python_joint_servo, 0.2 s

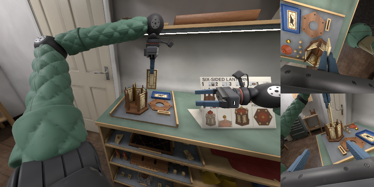R joints 85 34 -73 117 -45 39 -43, 583 148 217, -30 92 -26, 95 31 0, 110. L joints -16 116 45 119 125 -99 -13, 544 393 307, 0 0 -100, -85 -52 0, 5. Torso joints 458. Base. Camera 125 68 419, 64 64 -43, 71 -71 0
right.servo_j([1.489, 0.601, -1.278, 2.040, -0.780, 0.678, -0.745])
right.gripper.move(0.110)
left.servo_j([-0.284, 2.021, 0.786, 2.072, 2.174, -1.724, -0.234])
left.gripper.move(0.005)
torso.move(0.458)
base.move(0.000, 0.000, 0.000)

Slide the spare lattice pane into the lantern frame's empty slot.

right.servo_j([1.488, 0.601, -1.278, 2.040, -0.781, 0.678, -0.746])
left.servo_j([-0.219, 1.985, 0.803, 2.039, 2.201, -1.833, -0.257])
left.gripper.move(0.000)
